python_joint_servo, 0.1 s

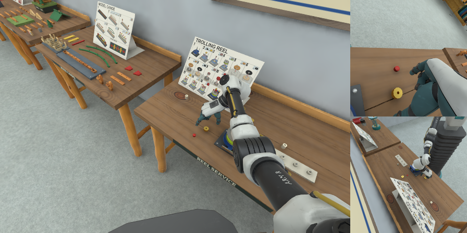R joints 43 15 54 48 -97 -88, 547 -263 908, 1 1 -100, 10 99 1, 62, tips 14 -6 124, 15 99 125, 6 44 74, -10 40 66, -22 39 59. Torso joints 455. Base. Camera 70 -17 1554, 64 -11 -76, -18 -98 0
arm.servo_j([0.749, 0.259, 0.934, 0.846, -1.694, -1.542])
arm.gripper.move(0.062)
arm.move_thumb(0.014, -0.006, 0.124)
arm.move_index(0.015, 0.099, 0.125)
arm.move_middle(0.006, 0.044, 0.074)
arm.move_ring(-0.010, 0.040, 0.066)
arm.move_little(-0.022, 0.039, 0.059)
torso.move(0.455)
base.move(0.000, 0.000, 0.000)

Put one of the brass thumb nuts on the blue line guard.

arm.servo_j([0.773, 0.248, 0.860, 0.825, -1.673, -1.578])
arm.move_thumb(0.015, -0.006, 0.124)
arm.move_middle(0.006, 0.044, 0.075)
arm.move_little(-0.021, 0.039, 0.059)
